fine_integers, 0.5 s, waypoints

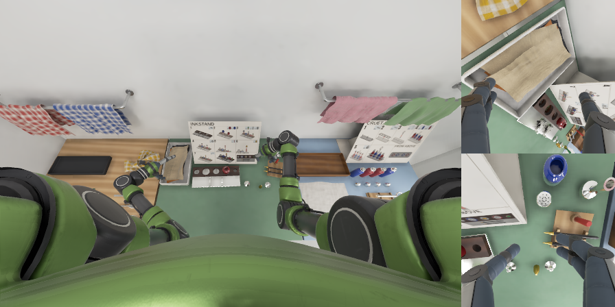R 492 -205 111, 0 1 -100, 1 -100 -1, 57, tips 0 -38 145, 12 37 147, -12 36 147. L 435 369 127, 47 -32 -83, 64 -53 56, 126, tips 0 75 145, 12 -74 147, -12 -74 147. Base. Head 0 63. Camera 96 1 959, 46 0 -89, 0 -100 0
49156,-20469,11094,-31349,-104,43,5703,0,-3762,14511,1151,3655,14661,-1152,3647,14668,43510,36903,12731,23408,11241,4025,12610,0,7542,14545,1152,-7432,14654,-1151,-7423,14664,0,0,0,19,10935

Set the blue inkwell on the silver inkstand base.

55065,-25609,10534,-31414,-112,47,5752,0,-3788,14514,1151,3690,14665,-1151,3681,14672,43502,36881,12738,23414,11243,4026,12608,0,7521,14498,1151,-7350,14641,-1151,-7413,14671,-18,-7,0,22,10935
